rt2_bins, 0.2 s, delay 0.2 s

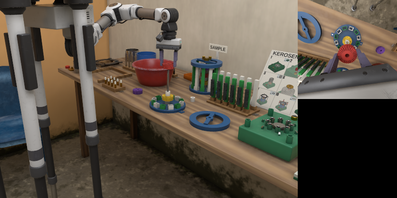R 522 -294 221, -1 0 -100, -22 98 0, 55. Base. Camera -674 -963 558, 78 51 -35, 55 -84 0

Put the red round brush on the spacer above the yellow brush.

0 128 128 124 128 128 128 151 128 128 128
